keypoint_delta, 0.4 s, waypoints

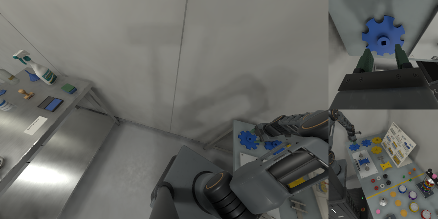R 575 676 210, -1 100 0, 0 0 -100, 55. Base. Camera 1600, 0 86 52, 100 0 0

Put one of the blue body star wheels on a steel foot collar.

R499549499
